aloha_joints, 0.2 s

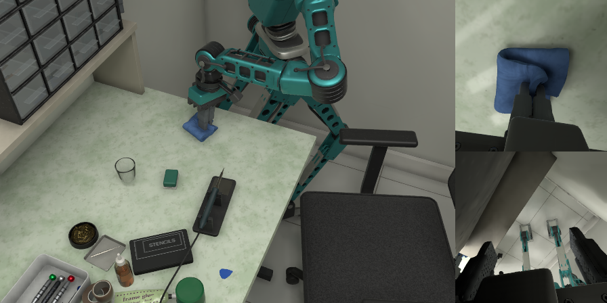R joints 113 3 -102 59 -65 93 -126, 519 3 1032, 0 0 -100, 0 -100 0, 94. L joints 43 69 -59 123 62 -84 -17, 374 300 785, 13 5 -99, -92 -37 -14, 6. Torso joints 132. Camera 666 1241 1710, -24 -64 -73, -93 36 -1
[0.751, 1.198, -1.032, 2.139, 1.079, -1.473, -0.300, 0.06, 1.970, 0.056, -1.773, 1.026, -1.140, 1.631, -2.201, 1.00, 0.132]

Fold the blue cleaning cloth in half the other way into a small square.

[0.748, 1.197, -1.034, 2.137, 1.075, -1.469, -0.300, 0.00, 1.970, 0.055, -1.773, 1.023, -1.140, 1.632, -2.202, 1.00, 0.131]
